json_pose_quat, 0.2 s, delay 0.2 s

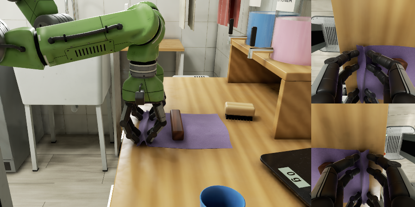R 438 -95 15, 0 0 -100, -100 0 0, 14, tips 18 -14 146, 18 16 147, -18 15 147, -18 -15 146. L 438 35 15, 0 0 -100, 100 1 0, 15, tips 18 15 146, 18 -16 146, -18 -16 146, -18 16 146. Base. Camera 477 -707 338, -2 93 -37, 100 2 1
{"right": {"position": [0.438, -0.095, 0.015], "rotation": [0.001, -0.708, 0.706, 0.000], "gripper": 0.014, "thumb": [0.018, -0.014, 0.146], "index": [0.018, 0.016, 0.147], "middle": [-0.018, 0.015, 0.147], "ring": [-0.018, -0.015, 0.146]}, "left": {"position": [0.438, 0.035, 0.015], "rotation": [0.001, 0.704, 0.710, -0.002], "gripper": 0.015, "thumb": [0.018, 0.015, 0.146], "index": [0.018, -0.016, 0.146], "middle": [-0.018, -0.016, 0.146], "ring": [-0.018, 0.016, 0.146]}, "base": [0.000, 0.000, 0.000]}

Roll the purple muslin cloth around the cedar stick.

{"right": {"position": [0.445, -0.095, 0.013], "rotation": [0.001, -0.709, 0.706, 0.000], "gripper": 0.001, "thumb": [0.018, -0.008, 0.146], "index": [0.018, 0.008, 0.147], "middle": [-0.018, 0.008, 0.147], "ring": [-0.018, -0.008, 0.146]}, "left": {"position": [0.444, 0.035, 0.011], "rotation": [0.000, 0.704, 0.710, -0.002], "gripper": 0.003, "thumb": [0.018, 0.008, 0.146], "index": [0.018, -0.011, 0.146], "middle": [-0.018, -0.009, 0.146], "ring": [-0.018, 0.009, 0.146]}}
